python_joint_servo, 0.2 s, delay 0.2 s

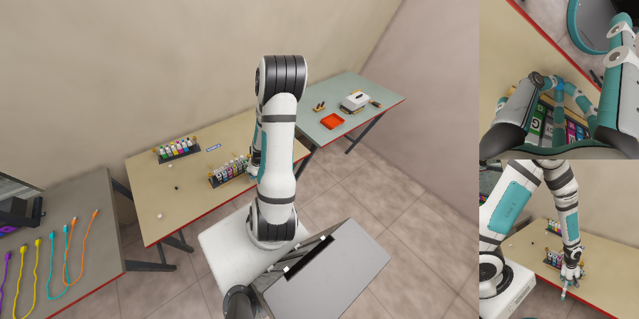R joints 31 32 137 -1 11 -110, 350 -176 29, 0 0 -100, 19 98 0, 10, tips 0 -11 146, 99 -32 140, 9 11 146, -9 12 146, -99 -32 140. Torso joints 785. Base. Camera 4 146 861, 49 -31 -82, -53 -85 0
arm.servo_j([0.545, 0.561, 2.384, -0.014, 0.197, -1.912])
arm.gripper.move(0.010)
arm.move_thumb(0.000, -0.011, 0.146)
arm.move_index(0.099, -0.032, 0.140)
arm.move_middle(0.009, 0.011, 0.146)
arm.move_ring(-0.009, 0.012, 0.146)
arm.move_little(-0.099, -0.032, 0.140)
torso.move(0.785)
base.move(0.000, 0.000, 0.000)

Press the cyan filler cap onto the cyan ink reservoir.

arm.servo_j([0.523, 0.304, 2.433, -0.009, 0.404, -1.921])
arm.gripper.move(0.000)
arm.move_thumb(0.000, 0.005, 0.136)
arm.move_index(0.100, -0.032, 0.140)
arm.move_middle(-0.001, -0.001, 0.137)
arm.move_ring(0.001, -0.001, 0.137)
arm.move_little(-0.095, -0.031, 0.143)
